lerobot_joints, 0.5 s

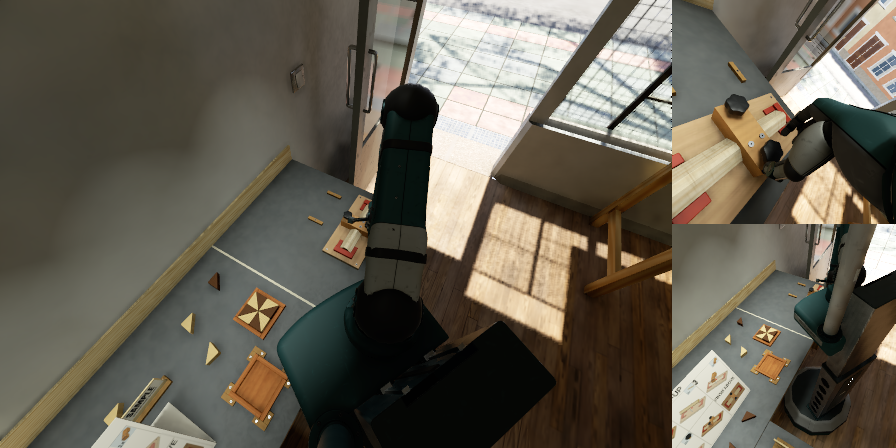R joints 39 56 127 -40 5, 406 -262 98, 3 4 -100, 73 -68 0, 32, tips 15 14 124, 15 80 125, 6 44 74. Torso joints 820. Base. Head -31 58. Camera 0 137 958, 46 -28 -84, -52 -86 0
{"j1.pos": 39.5, "j2.pos": 56.1, "j3.pos": 127.2, "j4.pos": -40.3, "j5.pos": 4.6, "grip.pos": 34, "thumb_x.pos": 14.9, "thumb_y.pos": 14.5, "thumb_z.pos": 123.9, "index_x.pos": 15.3, "index_y.pos": 79.6, "index_z.pos": 125.3, "middle_x.pos": 6.0, "middle_y.pos": 43.8, "middle_z.pos": 74.4, "t1.pos": 820.3, "forward.pos": 0.0, "left.pos": 0.0, "turn_left.pos": 0.0, "pan.pos": -31.1, "tilt.pos": 57.7}

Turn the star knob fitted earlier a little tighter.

{"j1.pos": 39.4, "j2.pos": 41.1, "j3.pos": 133.8, "j4.pos": -31.7, "j5.pos": 4.6, "grip.pos": 34, "thumb_x.pos": 15.1, "thumb_y.pos": 14.4, "thumb_z.pos": 123.9, "index_x.pos": 15.3, "index_y.pos": 79.4, "index_z.pos": 125.2, "middle_x.pos": 6.0, "middle_y.pos": 43.9, "middle_z.pos": 74.5, "t1.pos": 820.2, "forward.pos": -0.1, "left.pos": 0.0, "turn_left.pos": 0.0, "pan.pos": -31.1, "tilt.pos": 57.7}
